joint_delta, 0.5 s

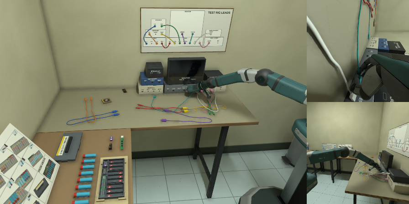R joints 54 74 48 2 -62, 528 -692 838, -14 -72 -68, 99 -17 -2, 5, tips 17 33 107, 18 62 108, 7 44 75. Torso joints 606. Base. Camera 999 762 1633, -10 -85 -51, -99 11 2

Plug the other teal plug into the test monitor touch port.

R495466533503507508t500493500i499506499m500500500 B500500500
